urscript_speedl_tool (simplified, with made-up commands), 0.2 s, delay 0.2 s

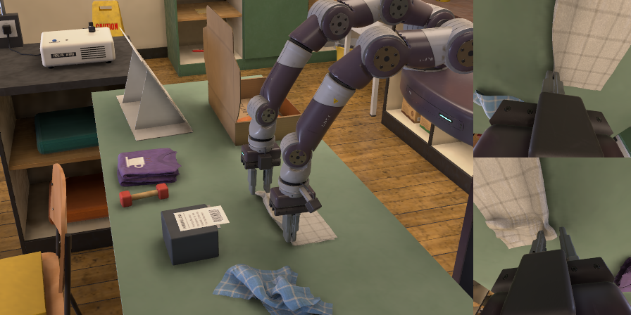R 53 784 1318, -3 100 -1, -97 -3 -26, 30. L 117 794 1115, -3 100 -1, 97 3 25, 2. Base. Camera 815, 0 47 89, 100 1 0

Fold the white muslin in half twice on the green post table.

right: speedl(in_tool([0.010, -0.036, -0.045, 0.05, -0.02, 0.00]), a=5)
right: rq_move(190)
left: speedl(in_tool([0.000, 0.000, 0.000, 0.00, 0.00, 0.00]), a=5)
left: rq_move(253)
set_base([0.000, 0.000, 0.00])
